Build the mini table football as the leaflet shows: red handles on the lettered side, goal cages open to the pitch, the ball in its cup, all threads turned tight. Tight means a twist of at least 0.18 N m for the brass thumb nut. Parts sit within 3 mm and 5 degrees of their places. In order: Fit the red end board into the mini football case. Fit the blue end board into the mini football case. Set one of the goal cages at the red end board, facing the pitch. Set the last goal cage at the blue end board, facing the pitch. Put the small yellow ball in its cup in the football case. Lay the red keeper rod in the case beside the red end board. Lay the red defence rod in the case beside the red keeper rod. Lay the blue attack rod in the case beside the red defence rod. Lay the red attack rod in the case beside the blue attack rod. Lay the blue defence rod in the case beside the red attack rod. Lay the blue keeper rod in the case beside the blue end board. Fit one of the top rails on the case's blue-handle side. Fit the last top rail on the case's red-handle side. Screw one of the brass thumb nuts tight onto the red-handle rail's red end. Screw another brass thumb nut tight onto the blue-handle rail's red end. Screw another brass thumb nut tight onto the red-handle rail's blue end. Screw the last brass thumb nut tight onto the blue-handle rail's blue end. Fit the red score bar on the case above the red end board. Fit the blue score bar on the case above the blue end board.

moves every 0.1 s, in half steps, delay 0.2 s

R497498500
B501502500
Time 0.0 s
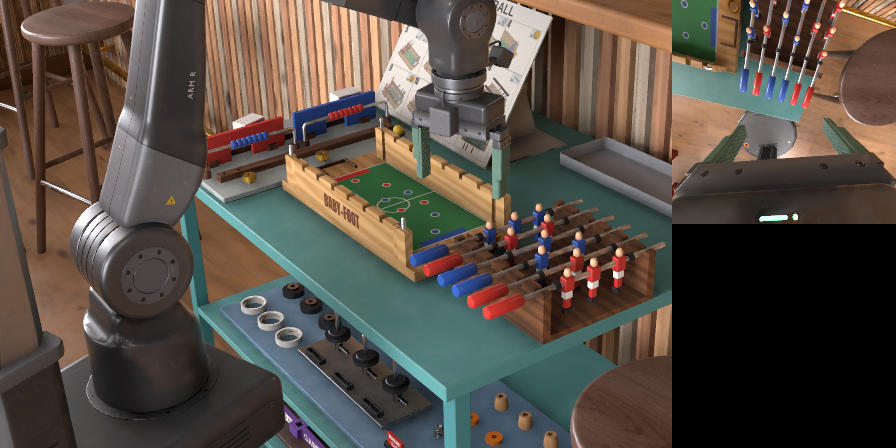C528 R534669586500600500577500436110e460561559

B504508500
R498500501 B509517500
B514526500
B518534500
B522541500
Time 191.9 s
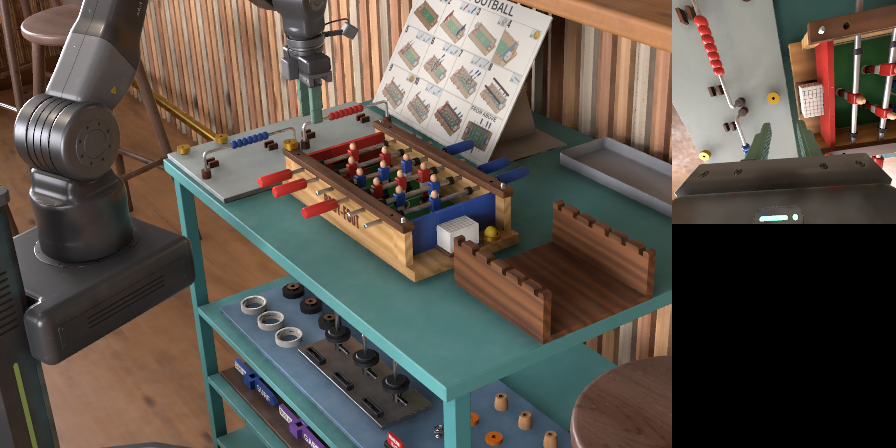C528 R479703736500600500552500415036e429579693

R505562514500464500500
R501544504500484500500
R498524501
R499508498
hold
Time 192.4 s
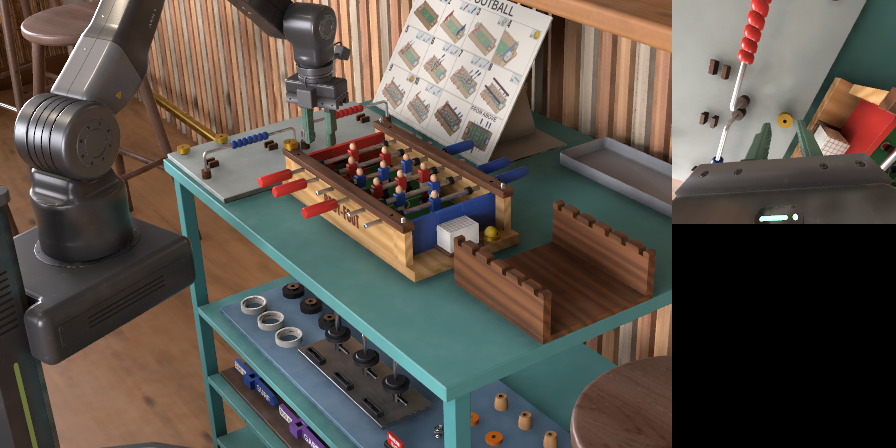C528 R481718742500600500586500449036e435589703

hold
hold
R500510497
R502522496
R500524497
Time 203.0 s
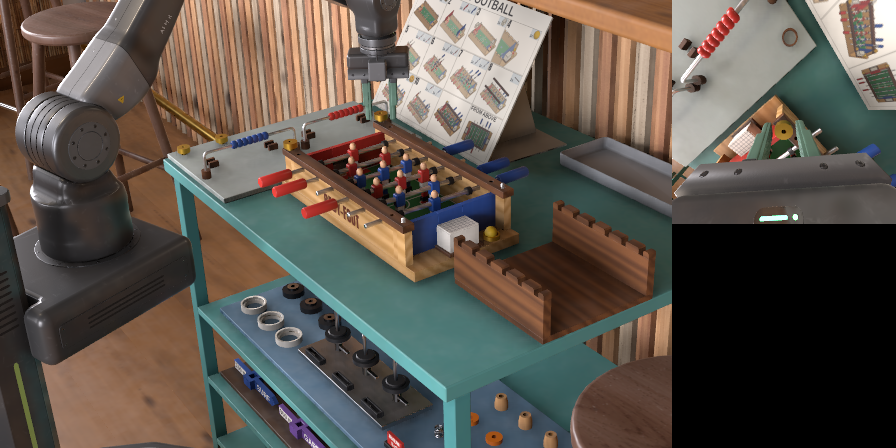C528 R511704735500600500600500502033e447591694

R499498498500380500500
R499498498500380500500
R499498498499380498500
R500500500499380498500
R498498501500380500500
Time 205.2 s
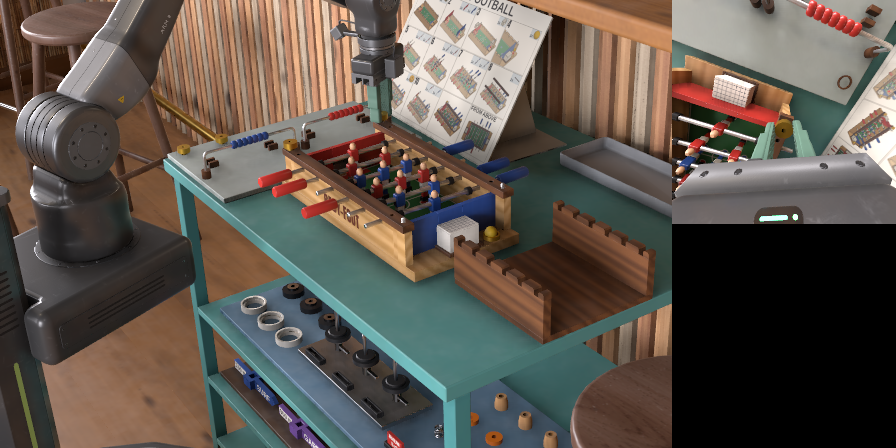C528 R511704735501600500564500577025e447591694

R498498501502620499500
R498498501502620499500
R498498501502622499500
R498498501502622499500
R498498501502620499500
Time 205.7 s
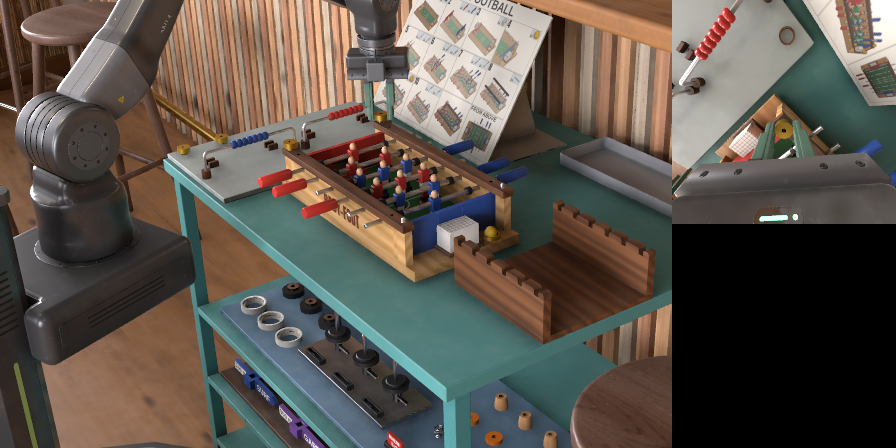C528 R511704735500600500594500465025e447591694

R498498501502620499500
R498498501502620499500
R498498501502620499500
R500498500502620499500
R500498500502620499500
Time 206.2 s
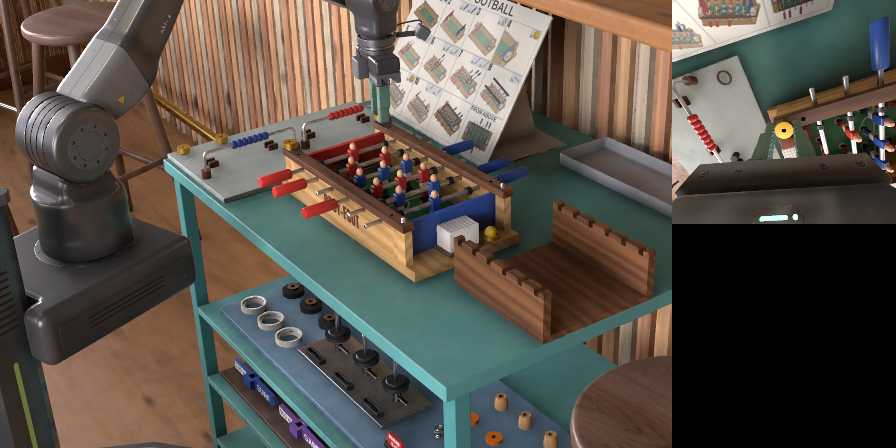C528 R511704735500600500510500400025e447591695

R500498500502620499500
R500498500502620499500
R500498500502622499500
R500498500502622499500
R500498500502620499500
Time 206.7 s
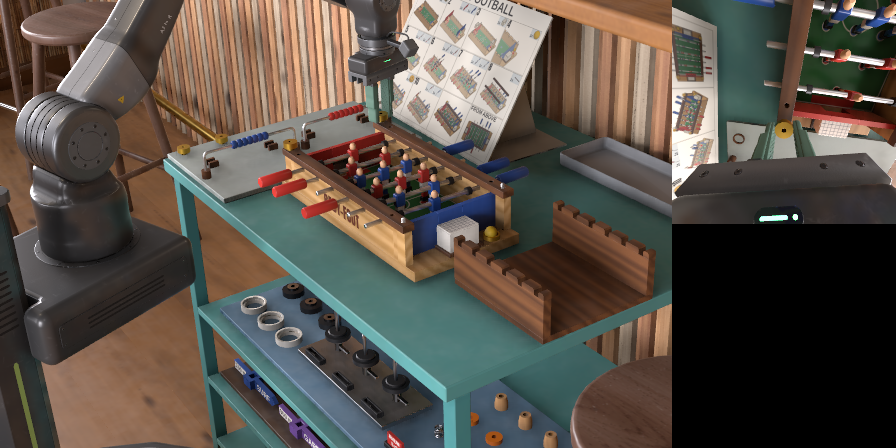C528 R511704735500600500421500438025e447591695

R497498500502620499500
R497498500502612499510
R497498500500570500508
R497498500499526498500
hold
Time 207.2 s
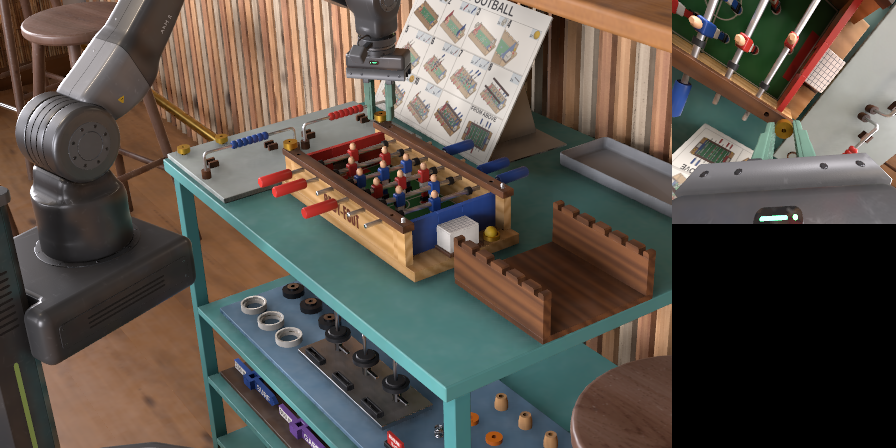C528 R511704735500600500412500548025e448591694

hold
hold
R499500498500492500500
R499500498500450500500
R499498498500406500500
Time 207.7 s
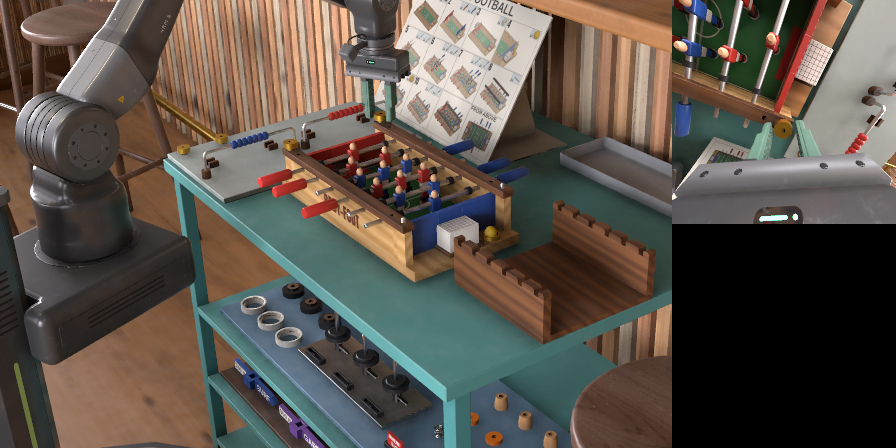C528 R511704735501600500415501552033e447591695

R499498498500384500500
R499498498500380500500
R499498498500380500500
R499498498500380500500
R499498498500380500500
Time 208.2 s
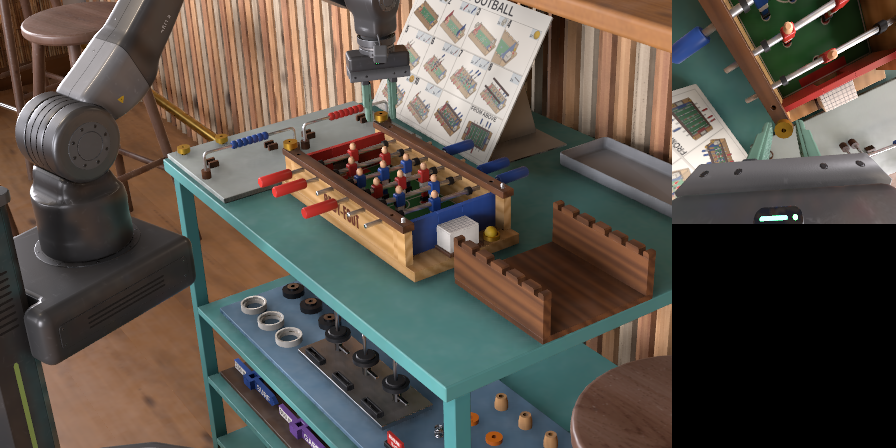C528 R511704735501600500403501475033e447591694

R499498498500380500500
R498498501500380500500
R498498501499380498500
R497500500499380498500
R499500498500380500500
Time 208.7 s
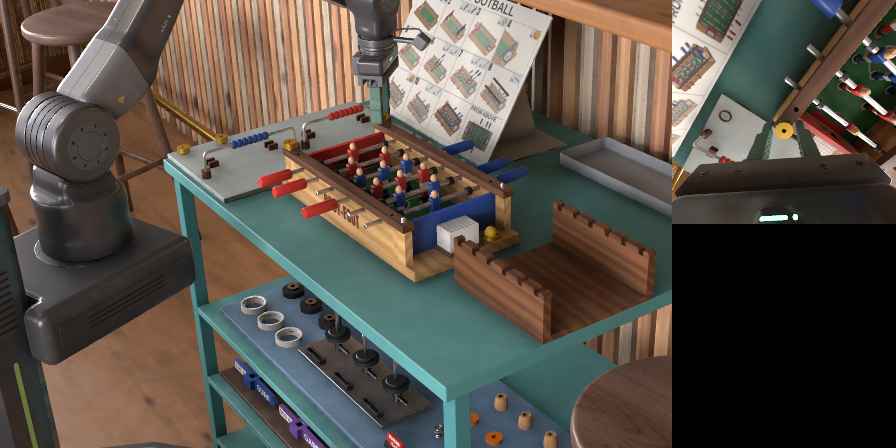C528 R511704735500600501480501402033e447591694

R499498498500380500500
R499498498499380498500
R499498498499378498500
R499498498498378501500
R499498498498380501500
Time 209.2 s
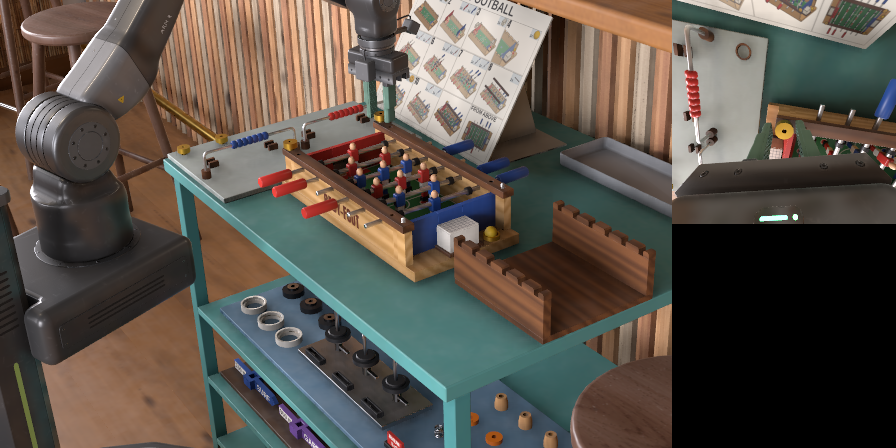C528 R511704735501600500579500439033e447591694

R497498500500380500500
R497498500502380499500
R499498498500380500500
R499498498499380498500
R500500500499380498500
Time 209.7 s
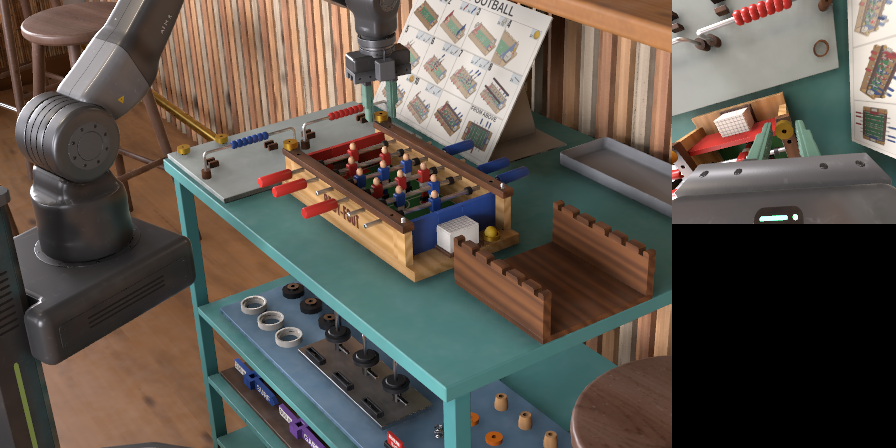C528 R511704735500600500589500545033e447591694

R498498501500380500500
R499498498500380500500
R499498498500380500500
R499498498500388500467
R497500500500430500500
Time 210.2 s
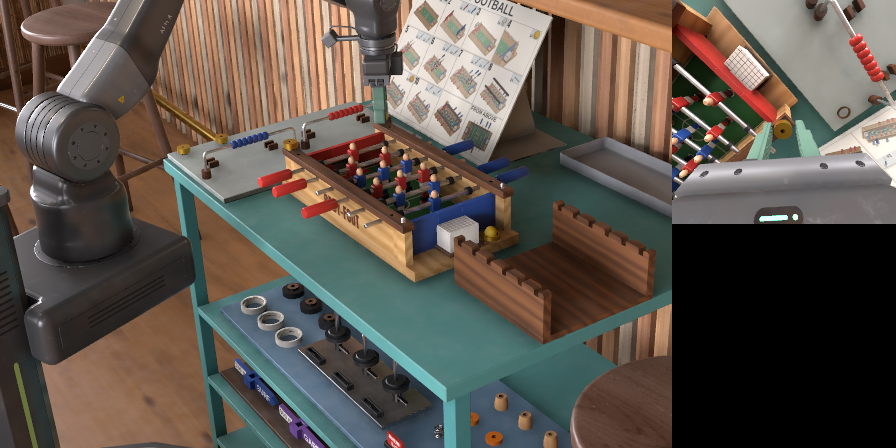C528 R511704735500600500499500600033e447591695

R499500498500474500500
R499498498
hold
hold
hold
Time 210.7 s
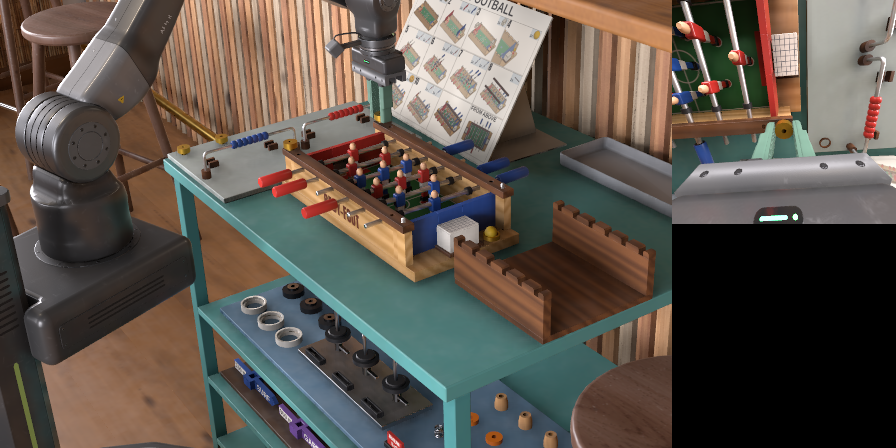C528 R511704735500600500447500585024e448591695

hold
R498498501502550499500
R498498501502600499500
R498498501500618500500
R497498500500620500500
R498498501502622499500
R498498501502620499500
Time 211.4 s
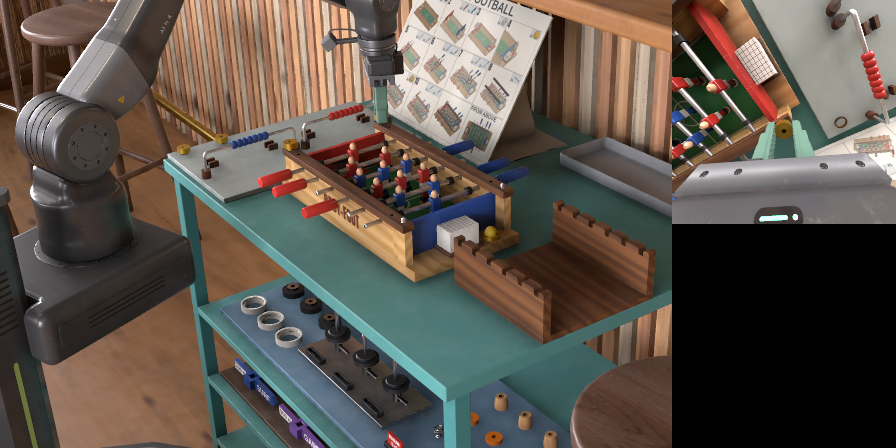C528 R511704735500600500513500599023e447591695

R498498501502620499500
R498498501502620499500
R498498501502620499500
R498498501502622499500
R498498501502622499500
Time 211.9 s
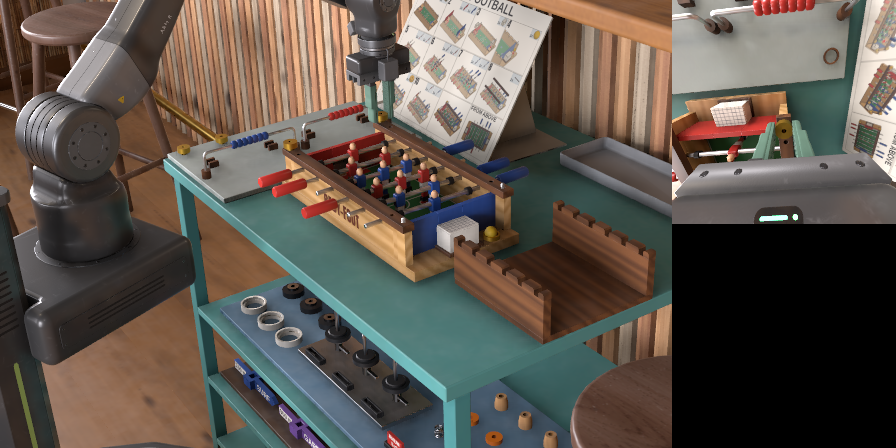C528 R511704735500600500591500542023e447591695

R498498501502620499500
R498498501502620499500
R498498501502620499500
R498498501502620499500
R498498501502622499500
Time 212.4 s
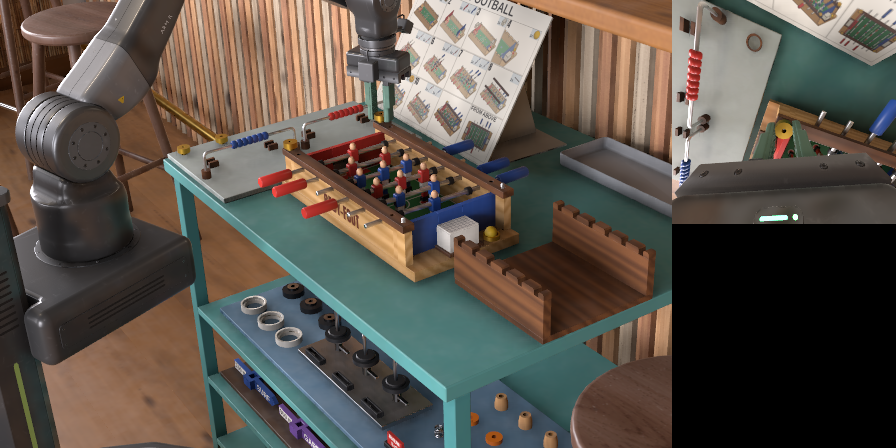C528 R511704735500600500577500436023e448591695

R498498501502622499500
R498498501502620499500
R498498501502620499500
R498498501502620499500
R498498501502620499500
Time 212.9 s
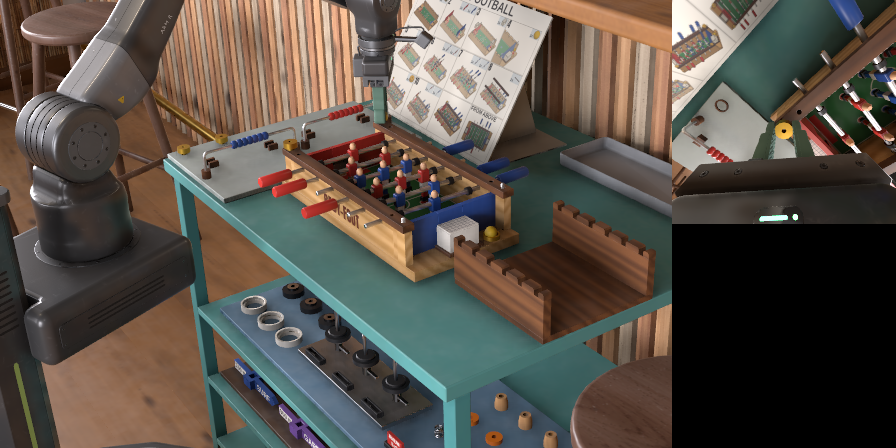C528 R511704735500600500477500403023e448591695

R498498501500620500500
R498498501500620500500
R498498501500620500500
R498498501500622500500
R498498501500614500510
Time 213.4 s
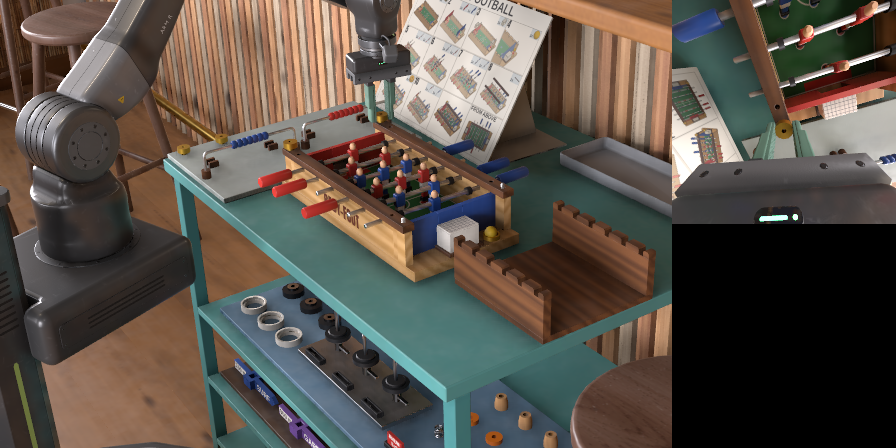C528 R511704735500600500401500489023e448591695

R497498500500570500500
R497498500500526500500
hold
R499498498500492500500
R499498498499450498500
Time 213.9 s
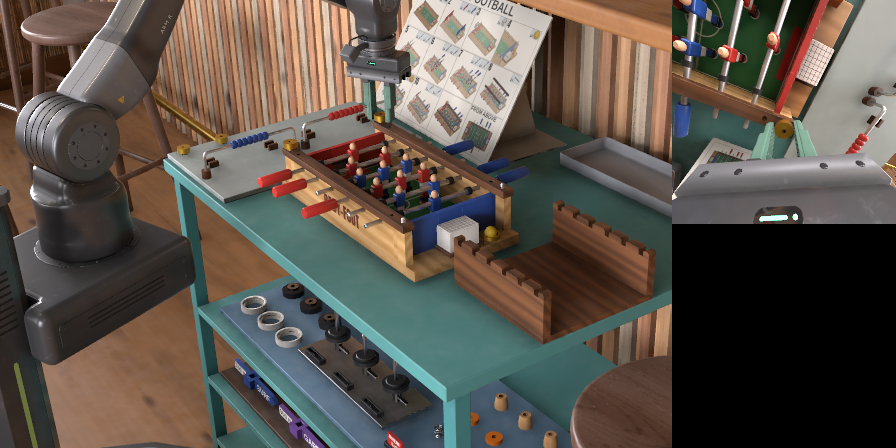C528 R511704735500600500415500552033e448591695

R499498498499404498500
R497498500500384500500
R499498498500380500500
R499498498500380500500
R499498498500380500500
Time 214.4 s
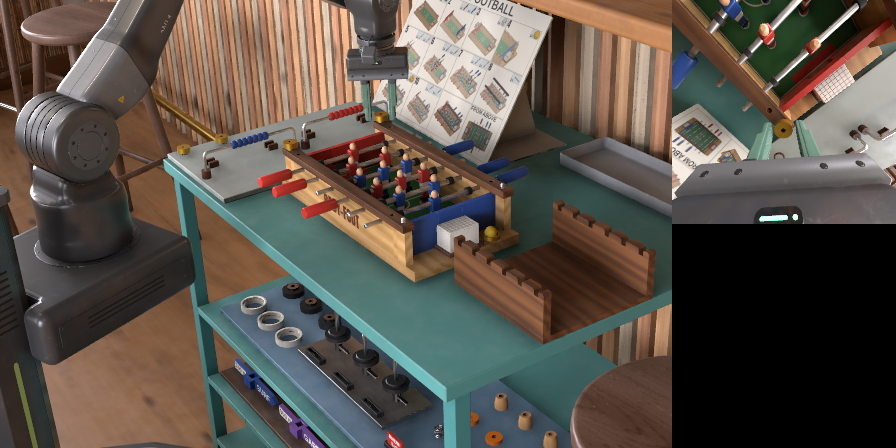C528 R511704735500600500400500497033e447591695

R499498498500380500500
R500498500500380500500
R499500498500380500500
R499500498500380500500
R497498500499380498500
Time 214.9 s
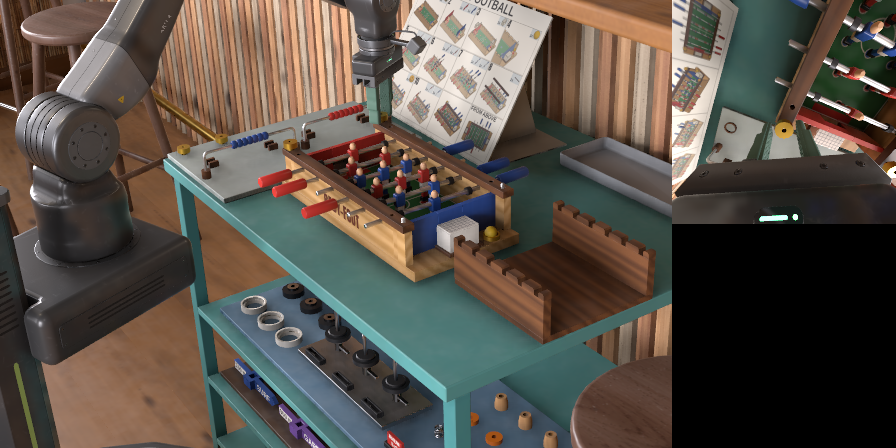C528 R511704735500600500459501409033e447591694

R497498500499378498500
R497498500500378500500
R499498498500380500500
R499498498499380498500
R499498498499380498500
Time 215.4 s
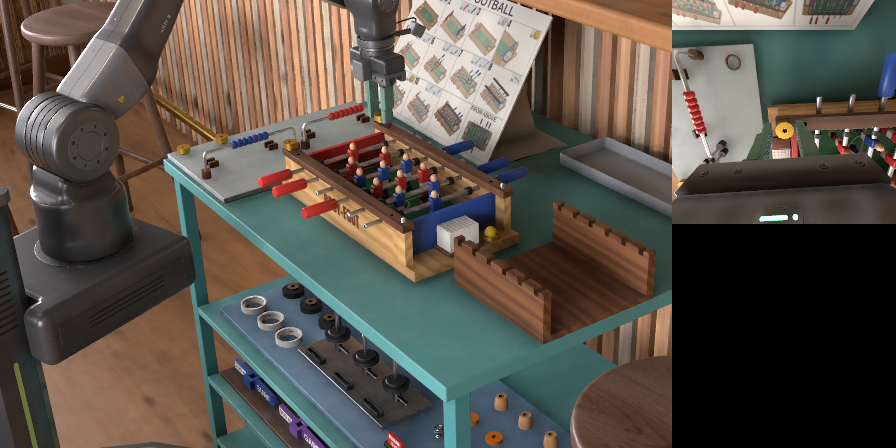C528 R511704735500600501564500423033e447591694

R500498500500380500500
R500500500500380500500
R499500498499380498500
R497498500499380498500
R497498500500380500500
